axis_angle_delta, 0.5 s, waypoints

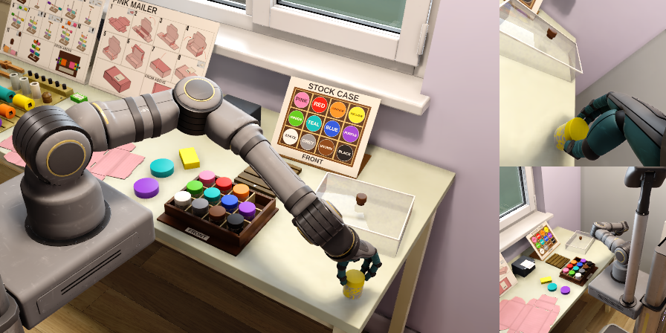R 394 -415 69, 0 0 -100, 91 -42 0, 33, tips 13 16 104, 18 61 105, 4 62 105. Base. Camera -359 -742 894, 64 50 -58, 63 -78 2

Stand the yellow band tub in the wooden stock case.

position: 4.2 12.9 4.8; rotation: 0.78 -0.07 0.62 0.1; gripper: 1.8; thumb: 0.1 1.4 -0.3; index: 0.0 -0.9 -0.2; middle: 0.0 -0.6 -0.1
base: -0.1 0.0 0.0
